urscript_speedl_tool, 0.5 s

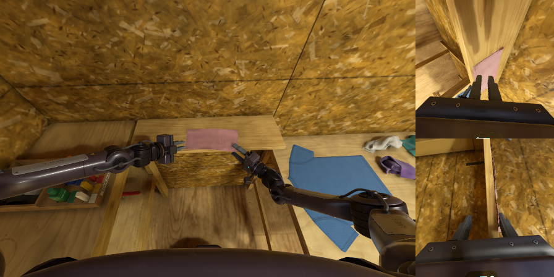R 133 661 448, -67 4 74, -3 -100 3, 55. L -115 584 424, 54 57 62, 1 -74 67, 13. Base. Head 0 52. Camera 1636, 0 79 62, 100 0 0

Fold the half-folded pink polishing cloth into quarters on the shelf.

speedl(in_tool([0.019, -0.001, -0.024, 0.00, 0.00, 0.00]), a=5) # right
rq_move(130) # right
speedl(in_tool([0.000, 0.000, 0.000, 0.00, 0.00, 0.00]), a=5) # left
rq_move(225) # left
set_base([0.000, 0.000, 0.000])
set_head([0.00, 0.00])
